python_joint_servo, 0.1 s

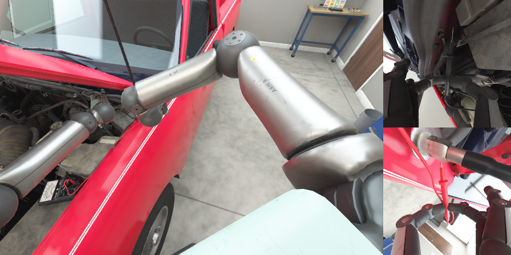R joints 100 13 -117 93 -85 -53 174, 709 -153 1190, 83 -35 -44, 54 28 79, 3, tips 0 -13 128, 23 78 145, 0 8 130, -23 88 140. L joints 65 17 -75 64 -10 -58 71, 856 117 1127, 86 18 -48, -51 21 -83, 3, tips 0 12 128, 23 -78 145, 0 -8 131, -23 -77 145. Torso joints 919. Base. Head -25 48. Camera 129 -33 1644, 60 -28 -74, -42 -91 0
right.servo_j([1.747, 0.223, -2.038, 1.627, -1.476, -0.931, 3.034])
right.gripper.move(0.003)
right.move_thumb(0.000, -0.013, 0.128)
right.move_index(0.023, 0.078, 0.145)
right.move_middle(0.000, 0.008, 0.130)
right.move_ring(-0.023, 0.088, 0.140)
left.servo_j([1.128, 0.294, -1.305, 1.111, -0.172, -1.014, 1.230])
left.gripper.move(0.003)
left.move_thumb(0.000, 0.012, 0.128)
left.move_index(0.023, -0.078, 0.145)
left.move_middle(0.000, -0.008, 0.131)
left.move_ring(-0.023, -0.077, 0.145)
torso.move(0.919)
base.move(0.000, 0.000, 0.000)
head.move(-0.437, 0.836)

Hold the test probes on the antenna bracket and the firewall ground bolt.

right.servo_j([1.747, 0.223, -2.037, 1.627, -1.477, -0.931, 3.034])
right.gripper.move(0.000)
right.move_thumb(0.000, -0.004, 0.123)
right.move_index(0.023, 0.079, 0.144)
right.move_middle(0.000, -0.005, 0.122)
right.move_ring(-0.023, 0.090, 0.140)
left.servo_j([1.129, 0.249, -1.281, 1.053, -0.179, -1.045, 1.238])
left.gripper.move(0.000)
left.move_thumb(0.000, 0.004, 0.124)
left.move_middle(0.000, 0.007, 0.120)
